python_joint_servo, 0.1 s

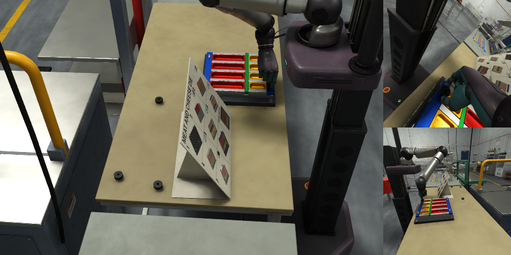R joints 14 90 -46 114 -101 -75 -41, 174 -164 921, -1 1 -100, -19 98 1, 13, tips 11 27 124, 16 65 125, 7 45 62, -10 43 56, -22 42 51. Torso joints 934. Base. Camera 324 1269 2058, 9 -71 -70, -100 -9 -3
arm.servo_j([0.242, 1.563, -0.798, 1.984, -1.757, -1.315, -0.709])
arm.gripper.move(0.013)
arm.move_thumb(0.011, 0.027, 0.124)
arm.move_index(0.016, 0.065, 0.125)
arm.move_middle(0.007, 0.045, 0.062)
arm.move_ring(-0.010, 0.043, 0.056)
arm.move_little(-0.022, 0.042, 0.051)
torso.move(0.934)
base.move(0.000, 0.000, 0.000)

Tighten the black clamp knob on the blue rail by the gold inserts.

arm.servo_j([0.404, 1.546, -0.769, 2.036, -1.598, -1.380, -0.557])
arm.gripper.move(0.000)
arm.move_thumb(0.022, 0.062, 0.109)
arm.move_index(0.021, 0.032, 0.109)
arm.move_middle(0.007, 0.045, 0.063)
arm.move_little(-0.021, 0.041, 0.052)
